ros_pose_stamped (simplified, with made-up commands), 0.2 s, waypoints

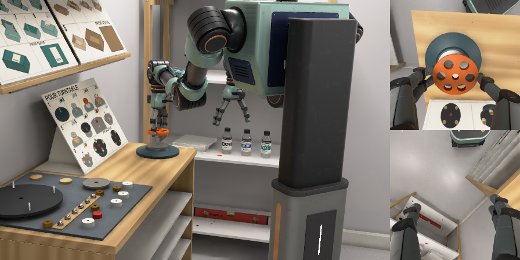R 594 -182 109, 0 0 -100, 0 100 0, 126, tips 0 -75 146, 12 74 147, -12 74 147. L 615 139 94, 0 1 -100, -75 67 1, 76, tips 0 49 145, 12 -45 146, -12 -45 146. Base. Camera -1165 941 595, 85 -46 -25, -47 -88 3
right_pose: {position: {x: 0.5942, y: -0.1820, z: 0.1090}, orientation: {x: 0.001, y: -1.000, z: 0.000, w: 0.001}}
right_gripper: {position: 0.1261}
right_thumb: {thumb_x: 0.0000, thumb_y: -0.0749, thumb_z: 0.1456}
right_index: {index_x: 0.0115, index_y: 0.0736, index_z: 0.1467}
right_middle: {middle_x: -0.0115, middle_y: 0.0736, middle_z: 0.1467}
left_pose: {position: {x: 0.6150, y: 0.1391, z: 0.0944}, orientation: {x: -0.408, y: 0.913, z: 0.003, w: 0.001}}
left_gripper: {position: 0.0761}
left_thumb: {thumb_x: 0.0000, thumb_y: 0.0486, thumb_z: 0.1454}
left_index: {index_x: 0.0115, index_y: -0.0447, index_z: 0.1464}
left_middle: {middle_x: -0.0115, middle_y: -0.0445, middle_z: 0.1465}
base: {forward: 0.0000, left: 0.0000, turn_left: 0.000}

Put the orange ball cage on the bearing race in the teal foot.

right_pose: {position: {x: 0.5939, y: -0.1807, z: 0.1096}, orientation: {x: 0.001, y: -1.000, z: 0.000, w: 0.000}}
left_pose: {position: {x: 0.6181, y: 0.1360, z: 0.0929}, orientation: {x: -0.408, y: 0.913, z: 0.002, w: 0.000}}
left_gripper: {position: 0.0617}
left_thumb: {thumb_x: 0.0000, thumb_y: 0.0195, thumb_z: 0.1413}
left_index: {index_x: 0.0115, index_y: -0.0214, index_z: 0.1433}
left_middle: {middle_x: -0.0115, middle_y: -0.0213, middle_z: 0.1434}
